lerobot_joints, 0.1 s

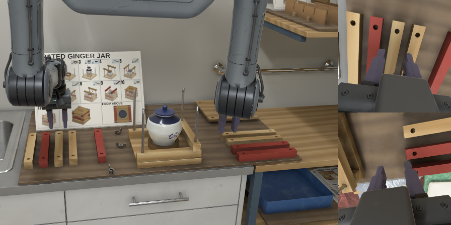R joints -12 -4 11 100 -14 -79 -14, 383 -270 112, 15 4 -99, 28 -96 0, 36. L joints -11 0 9 95 -3 -74 10, 393 314 93, 17 5 -98, 26 -97 0, 36. Torso joints 772. Base. Camera -885 -87 680, 92 1 -38, 3 -100 4
{"right_j1.pos": -12.3, "right_j2.pos": -4.0, "right_j3.pos": 10.7, "right_j4.pos": 99.9, "right_j5.pos": -13.7, "right_j6.pos": -78.8, "right_j7.pos": -14.0, "right_grip.pos": 38, "left_j1.pos": -11.0, "left_j2.pos": 0.4, "left_j3.pos": 8.9, "left_j4.pos": 95.1, "left_j5.pos": -3.4, "left_j6.pos": -74.4, "left_j7.pos": 9.9, "left_grip.pos": 38, "t1.pos": 771.6, "forward.pos": 0.0, "left.pos": 0.0, "turn_left.pos": 0.0}

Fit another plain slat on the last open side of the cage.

{"right_j1.pos": -12.3, "right_j2.pos": -4.0, "right_j3.pos": 10.7, "right_j4.pos": 99.9, "right_j5.pos": -13.7, "right_j6.pos": -78.8, "right_j7.pos": -14.0, "right_grip.pos": 38, "left_j1.pos": -10.8, "left_j2.pos": 0.5, "left_j3.pos": 8.7, "left_j4.pos": 94.1, "left_j5.pos": -3.3, "left_j6.pos": -73.5, "left_j7.pos": 9.9, "left_grip.pos": 38, "t1.pos": 771.5, "forward.pos": 0.1, "left.pos": 0.0, "turn_left.pos": 0.0}
